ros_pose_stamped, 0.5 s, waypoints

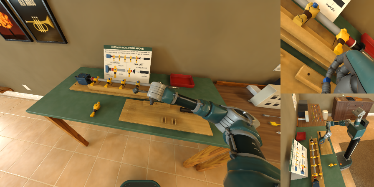R 555 -86 46, 0 0 -100, 98 -18 0, 1, tips 18 36 106, 19 59 108, 6 45 62, -10 43 56, -22 42 51. Base. Head 0 44. Camera 144 -11 530, 71 0 -70, 0 -100 -1
pose: {position: {x: 0.5548, y: -0.0858, z: 0.0456}, orientation: {x: -0.768, y: -0.640, z: 0.001, w: 0.001}}
gripper: {position: 0.0010}
thumb: {thumb_x: 0.0180, thumb_y: 0.0362, thumb_z: 0.1059}
index: {index_x: 0.0191, index_y: 0.0591, index_z: 0.1081}
middle: {middle_x: 0.0065, middle_y: 0.0453, middle_z: 0.0624}
ring: {ring_x: -0.0100, ring_y: 0.0426, ring_z: 0.0557}
little: {little_x: -0.0218, little_y: 0.0416, little_z: 0.0509}
base: {forward: 0.0000, left: 0.0000, turn_left: 0.000}
head: {pan: -0.002, tilt: 0.768}

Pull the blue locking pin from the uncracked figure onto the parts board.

pose: {position: {x: 0.5547, y: -0.0861, z: 0.0330}, orientation: {x: -0.768, y: -0.641, z: 0.001, w: 0.002}}
gripper: {position: 0.0005}
thumb: {thumb_x: 0.0189, thumb_y: 0.0435, thumb_z: 0.1027}
index: {index_x: 0.0202, index_y: 0.0511, index_z: 0.1040}
middle: {middle_x: 0.0065, middle_y: 0.0445, middle_z: 0.0629}
ring: {ring_x: -0.0102, ring_y: 0.0428, ring_z: 0.0554}
little: {little_x: -0.0214, little_y: 0.0416, little_z: 0.0509}
base: {forward: 0.0000, left: -0.0001, turn_left: 0.000}
